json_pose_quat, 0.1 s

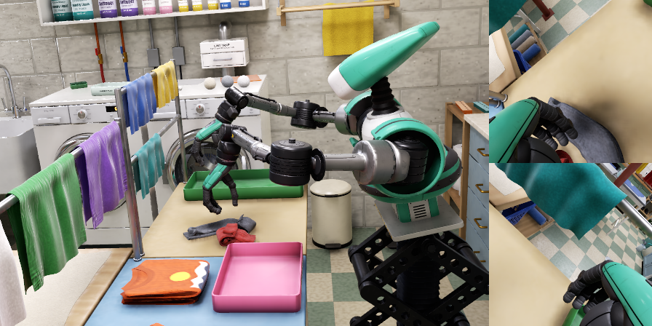R 587 -200 160, 0 1 -100, 100 10 0, 33, tips 15 23 124, 21 71 125, 4 71 125, -13 71 121, -27 73 109. L 526 -4 81, -31 2 -95, -95 6 31, 36, tips 15 -21 125, 21 -72 126, 4 -72 126, -12 -72 121, -28 -74 109. Base. Camera 369 1550 675, 6 -96 -29, -100 -4 -8
{"right": {"position": [0.587, -0.200, 0.160], "rotation": [0.003, -0.671, -0.741, -0.001], "gripper": 0.033, "thumb": [0.015, 0.023, 0.124], "index": [0.021, 0.071, 0.125], "middle": [0.004, 0.071, 0.125], "ring": [-0.013, 0.071, 0.121], "little": [-0.027, 0.073, 0.109]}, "left": {"position": [0.526, -0.004, 0.081], "rotation": [0.107, 0.678, -0.719, -0.113], "gripper": 0.036, "thumb": [0.015, -0.021, 0.125], "index": [0.021, -0.072, 0.126], "middle": [0.004, -0.072, 0.126], "ring": [-0.012, -0.072, 0.121], "little": [-0.028, -0.074, 0.109]}, "base": [0.000, 0.000, 0.000]}

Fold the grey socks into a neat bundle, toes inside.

{"right": {"middle": [0.004, 0.072, 0.125], "little": [-0.028, 0.073, 0.109]}, "left": {"position": [0.544, 0.000, 0.079], "rotation": [0.096, 0.711, -0.690, -0.098], "gripper": 0.035, "thumb": [0.015, -0.022, 0.125]}}
